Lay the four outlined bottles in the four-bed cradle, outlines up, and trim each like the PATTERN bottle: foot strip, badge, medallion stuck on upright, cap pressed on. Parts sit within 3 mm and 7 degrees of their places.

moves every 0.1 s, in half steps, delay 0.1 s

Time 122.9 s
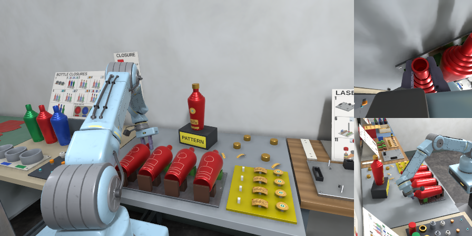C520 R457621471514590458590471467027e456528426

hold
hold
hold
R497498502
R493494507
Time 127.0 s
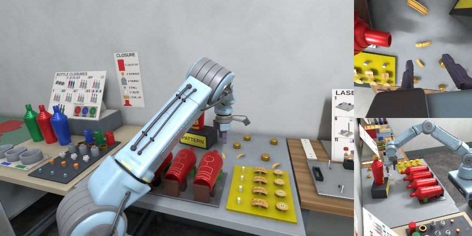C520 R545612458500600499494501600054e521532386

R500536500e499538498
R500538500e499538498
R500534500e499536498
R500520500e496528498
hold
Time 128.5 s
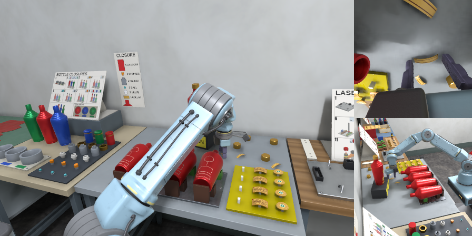C520 R545629459500600500494500600054e522546388

R499512503
hold
hold
hold
hold
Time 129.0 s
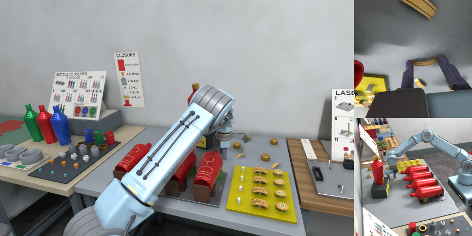C520 R545630460500600501494499600046e523546388

hold
R501512502498500501490
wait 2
R500508500
R500488500500502500500
R503462498500506500500
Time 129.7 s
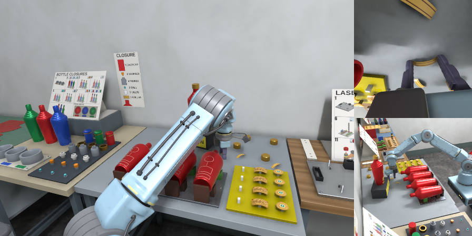C520 R545629460500600501495499600046e522546388

R514428491500524500500
R525410484498542501500
R530404476499556503500
R527408471501564502500
R510424460500566500500
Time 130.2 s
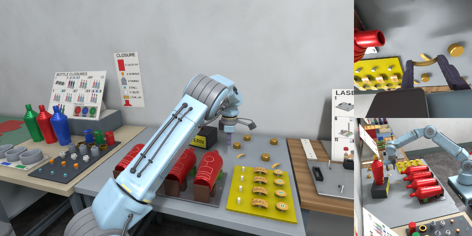C520 R551609456499600501529500596046e519538384

R489444450500566500500
R467464438501568502500e469434444
R448480429501566502500e458430437
R433494421501566502500
R426502417501566502500
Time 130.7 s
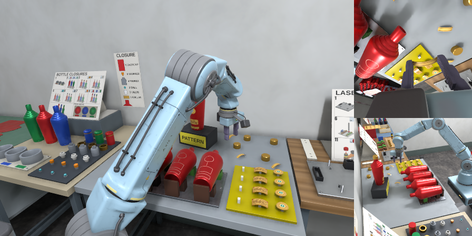C520 R541597437499600503584499554046e506518368

R425504415501566502500
R423504416500566500500
R423504416500566500500
R424504418500566500500
R433504424500560500500
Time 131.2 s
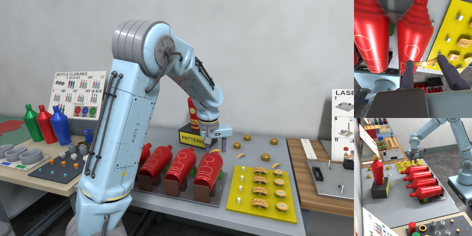C520 R520599414501600504600499493046e484503354

R441506438500550500500
R462516458500534500500
R480526480500518500500
R493520493
hold
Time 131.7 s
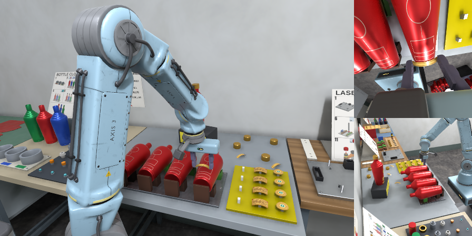C520 R511603404502600504594499465046e475500349

hold
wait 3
R501500502
hold
R503500501
hold
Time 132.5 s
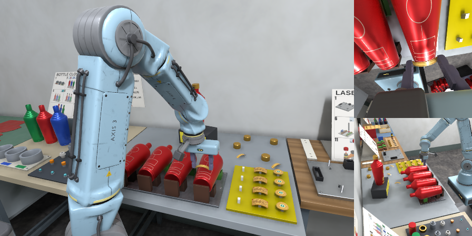C520 R511603404502600504594499466046e475500349

hold
hold
R497510492503498501500
R496522486
R497526488503498501500
R497526495
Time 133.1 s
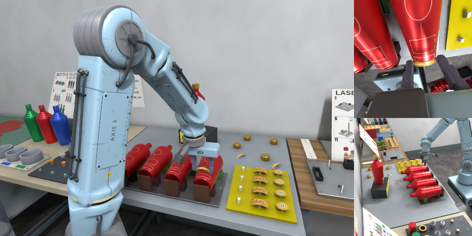C520 R511605402502600506594500466046e476500349

R498518497
R500510500
hold
R500504500500500500510
R500504500501498502508
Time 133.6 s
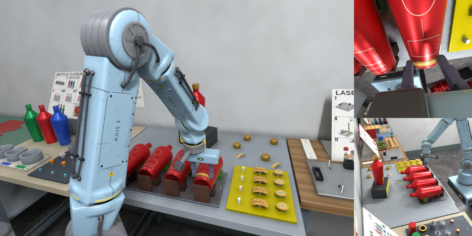C520 R511609402502600506594500467046e478501350

hold
R500500500500500500500
R498496501
R497480499
R501468497
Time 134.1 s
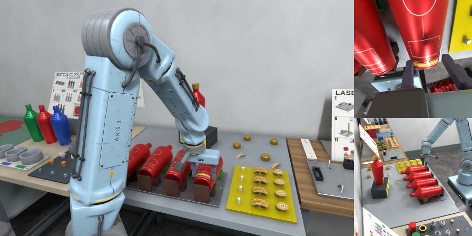C520 R511609402501600506595501467054e478501350

R525474487
R546492480
R536508486
R515514498
R501516502
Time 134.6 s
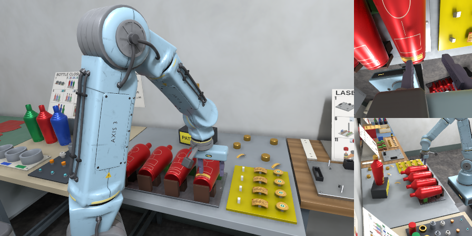C520 R517606399501600507595501467054e479501348

R498516501
hold
R500510500
hold
hold
R503490501
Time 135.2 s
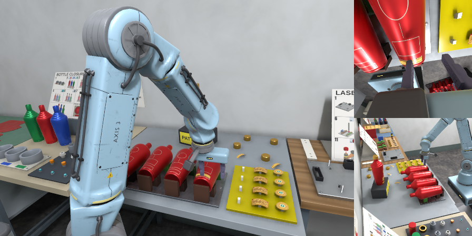C520 R517607399502600507595501467054e479501349

R512474504498496501500
R538480519498486501500
R566500534498478501500
R592516548497470499500e591536532
R608522557497464499500
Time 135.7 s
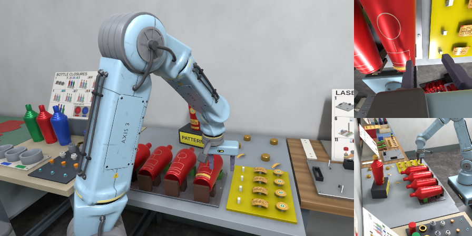C520 R531605406500600505599501483054e490505353

R615526562497462499500
R613526563497462499500
R612526561499462498500
R615528562499462498500
R610524558499464498500
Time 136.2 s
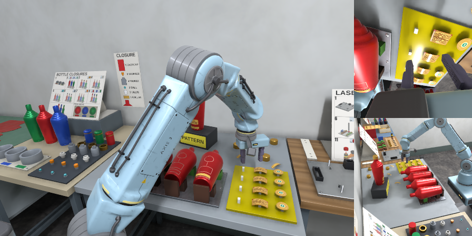C520 R559612421499600503599500516054e512519362

R604522555497466499500
R594520551499470498500
R584520546499474498500
R562522534499478498500
R537532521499486498500
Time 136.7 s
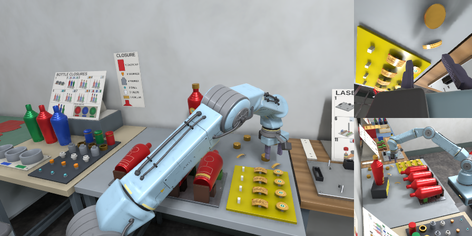C520 R585617435499600500590501543054e530544376

R516526511
R506512506
hold
hold
R499516498
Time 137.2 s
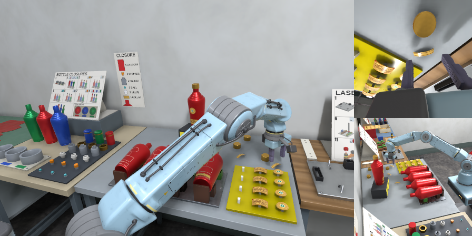C520 R588622437500600500588500547054e533553380

R499532498
R500536500
R500530500
R503524501
R503518501500498500488
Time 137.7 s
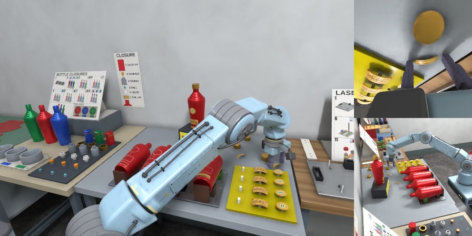C520 R588629437500600500588500547054e534555380

R503510501
R501510502500500500500
hold
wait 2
R500510500500500500490
hold
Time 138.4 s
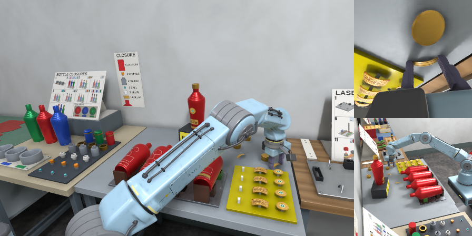C520 R589630437500600501588500547046e534556380

hold
hold
R500506500
R497486499
R491462496500502500500
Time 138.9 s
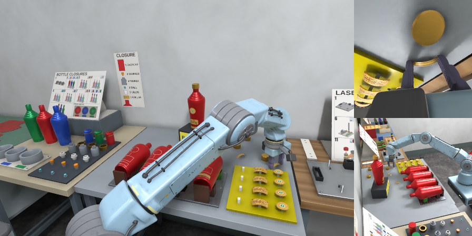C520 R589629437500600500588500547046e534555380

R463450486500510500500
R432452475499516503500
R408456464499522503500
R398460458501524502500e444402450
R388460455501526502500
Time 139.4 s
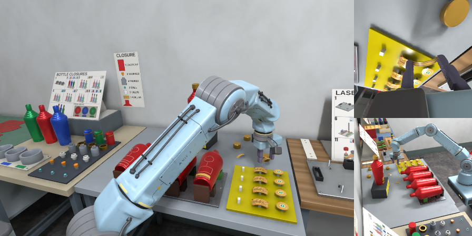C520 R570617429499600501595500533046e523533370

R385460453499528503500
R380458453499530503500
R379458451502530503500
R380458453502528503500
R383458454499528503500
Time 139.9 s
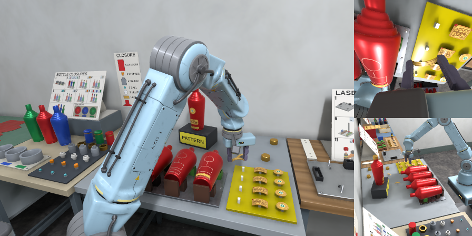C520 R540607417498600503600502508046e504514361

R381460457499528503500
R377464462501528502500
R372472477501530502500
R371484499502530503500
R382498516502526503500
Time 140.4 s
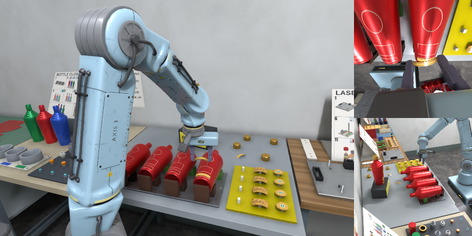C520 R507598408498600504598503480046e476500349

R402506525501522502500
R431518522501516502500
R464528514
R485522507501502502500
hold
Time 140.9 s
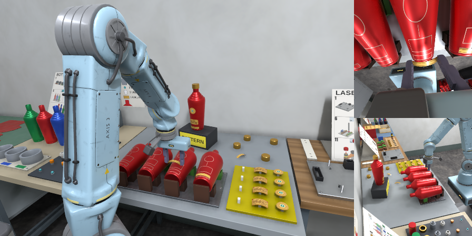C520 R487602412497600506594505466046e468499350

hold
hold
R497512495498498497500
R495522489498496494500
R496526490
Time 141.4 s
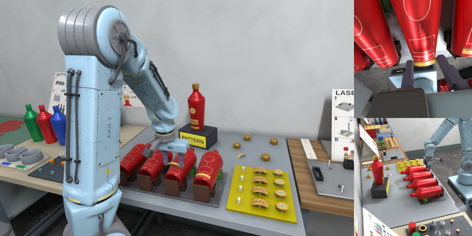C520 R487604412498600505594503467046e469499350

R497526495501498497500
R499520498
R500510500
R500504500
R500504500500500500510
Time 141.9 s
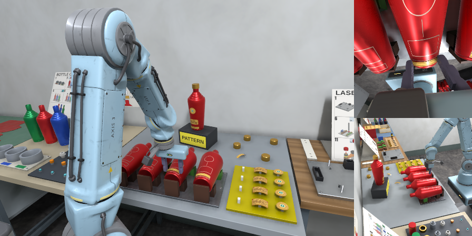C520 R486609411500600505595501468046e471500353

R500502500500500500508
hold
hold
R500496500
R499482498
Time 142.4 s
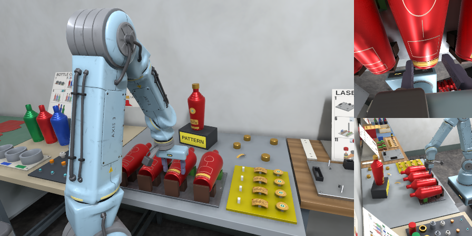C520 R486609411500600505595501468054e471500353

R502470496
R523476488
R545492481
R536506486
R512514497
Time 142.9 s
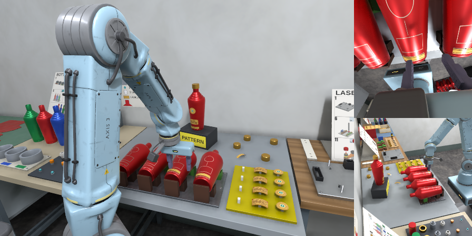C520 R493605408500600506595502468054e469499349

R501518502
R501516502
R500510500
hold
hold
R501490502
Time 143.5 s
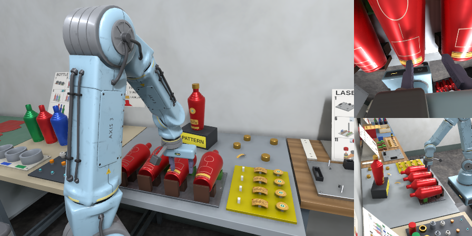C520 R493607408500600506595501468054e471499351

R506472506500498500500
R520468528500490500500
R540480555498482501500e545512526
R558490579497476499500e572524546
R568492592497472499500
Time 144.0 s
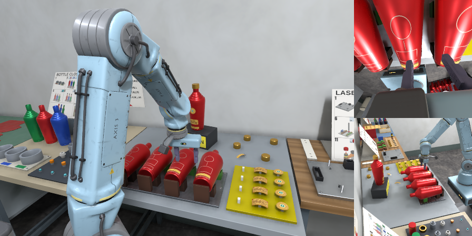C520 R501601419500600505598501480054e478502355

R572496599497468499500
R578500597498466501500
R586510587500466500500
R596522576499468498500
R603532565499468498500
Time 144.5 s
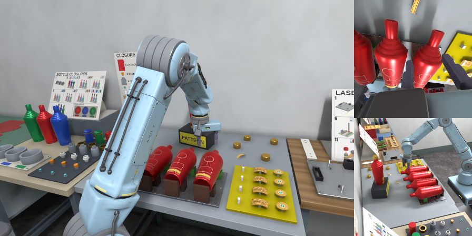C520 R524603444499600502599501511054e500517373

R605540554499468498500
R607546546499468498500
R605548542499468498500
R596544536499472498500
R581540531499476498500
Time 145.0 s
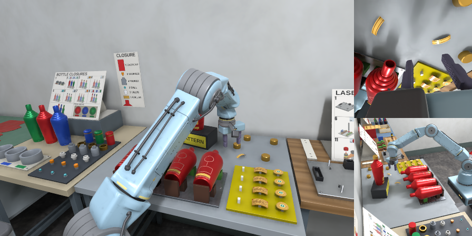C520 R550613456499600500593501538054e515534385

R552538522499484498500
R525536510502492499500
R508520502
hold
R500500500
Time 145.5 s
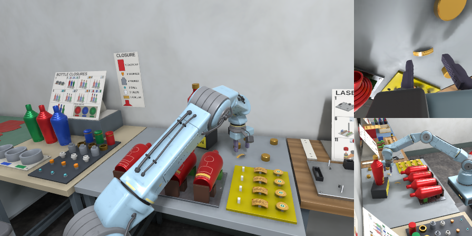C520 R559622460500600500588500547054e522548391

hold
R500504500
R498516501
R498532501499502498500
R499538498
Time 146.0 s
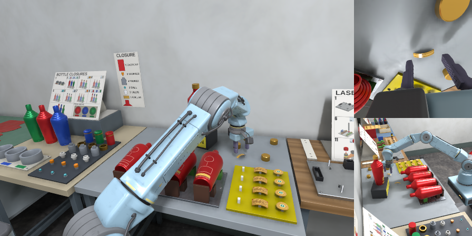C520 R559624460500600500588500547054e522548391

R499532498
R503526501
R504518502500500500488
R504512502
hold
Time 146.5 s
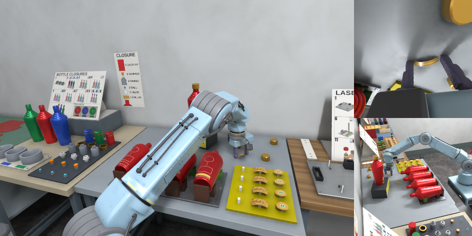C520 R559630460500600500589500546047e523551392

hold
hold
hold
R501512502500500500490
hold
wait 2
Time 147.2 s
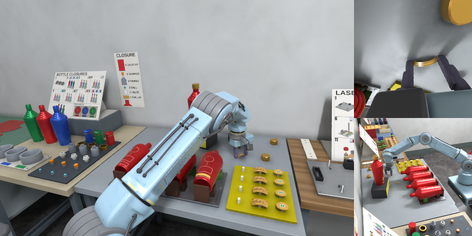C520 R559630460500600500589500546046e523551392

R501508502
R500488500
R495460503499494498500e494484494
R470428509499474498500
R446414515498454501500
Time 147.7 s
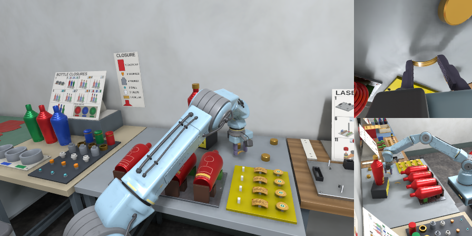C520 R557622461501600500584499554046e521547391

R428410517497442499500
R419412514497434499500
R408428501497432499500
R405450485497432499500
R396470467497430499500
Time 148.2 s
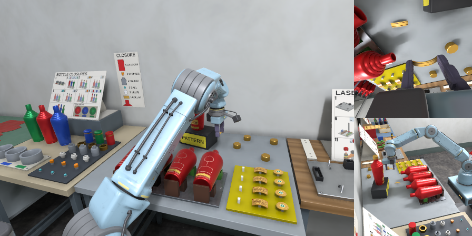C520 R534601462503600499537500593046e509531386

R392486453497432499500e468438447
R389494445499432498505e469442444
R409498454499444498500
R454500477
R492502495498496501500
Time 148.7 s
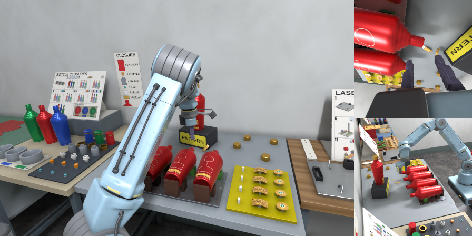C520 R510599451506600499487501599041e502519376

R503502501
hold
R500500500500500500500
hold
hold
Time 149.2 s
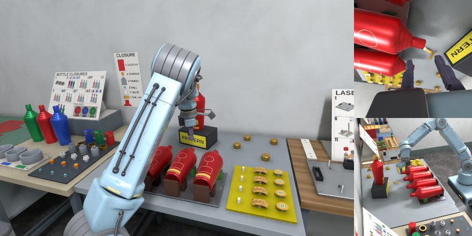C520 R510599450505600499487502599041e502518375

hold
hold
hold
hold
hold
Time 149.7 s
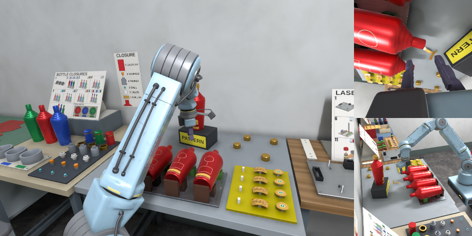C520 R510599450505600499487502599041e502518375

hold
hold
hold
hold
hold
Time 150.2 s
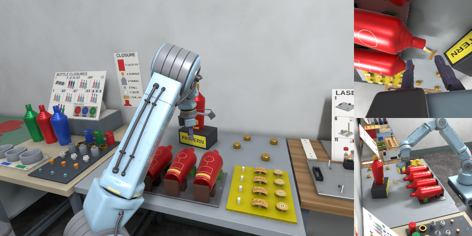C520 R510599450505600499487502599041e502518375

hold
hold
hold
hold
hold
